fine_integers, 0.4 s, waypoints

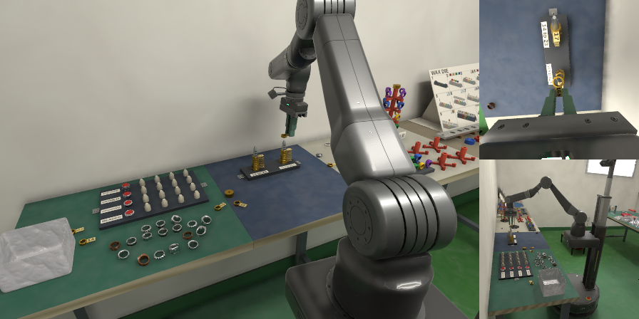R 697 -122 940, -2 9 -100, 99 12 0, 13. Base. Camera -218 316 1358, 86 -22 -47, -27 -96 -3
69726,-12161,94039,-20344,-22991,-873,1277,0,0,0

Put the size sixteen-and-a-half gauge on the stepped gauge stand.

70126,-12406,93620,-20352,-23014,-887,0,5,-55,0
